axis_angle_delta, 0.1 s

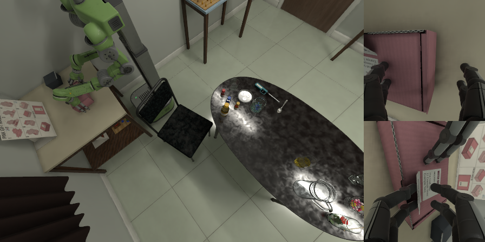R 467 -90 106, 67 -1 -74, 74 -2 67, 22, tips 18 -19 146, 18 19 146, -18 20 147, -18 -19 147. L 517 47 64, 3 -32 -95, 0 95 -32, 126, tips 19 74 147, 18 -74 147, -18 -74 147, -18 74 147. Base. Camera 97 1104 1092, -12 -34 -93, -78 61 -13

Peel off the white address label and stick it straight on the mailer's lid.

right position: 0.1 0.0 -0.1; rotation: -0.47 0.85 0.25 0.2; thumb: 0.0 0.0 0.0; index: 0.0 0.1 0.0; middle: 0.0 0.0 0.0; ring: 0.0 0.0 0.0
left position: -0.1 0.0 -0.2; rotation: 0.94 0.15 -0.32 0.6; thumb: 0.0 0.0 0.0; index: 0.0 0.3 0.1; middle: 0.0 0.3 0.1; ring: 0.0 -0.1 0.0
base: 0.0 0.0 0.0
